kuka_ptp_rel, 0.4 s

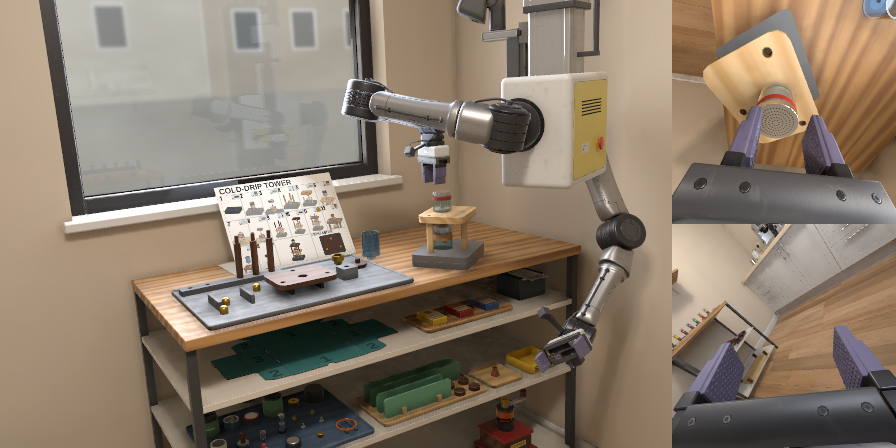R joints -29 -6 -57 57 -60 44 -129, -98 237 681, -7 100 5, 85 8 -52, 94. L joints 104 14 -104 116 98 -76 -14, 380 -20 1058, 0 1 -100, 91 -41 0, 44. Torso joints 451. Base. Camera -595 1670 1344, 62 -76 -21, -78 -62 -6

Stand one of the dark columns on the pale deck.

R: PTP_REL {A1 -0.01, A2 0.06, A3 0.00, A4 0.05, A5 0.00, A6 0.00, A7 0.01}
L: PTP_REL {A1 -0.76, A2 8.86, A3 -2.14, A4 -3.07, A5 -2.37, A6 -2.34, A7 -16.48}
L: GRIP(37.4)
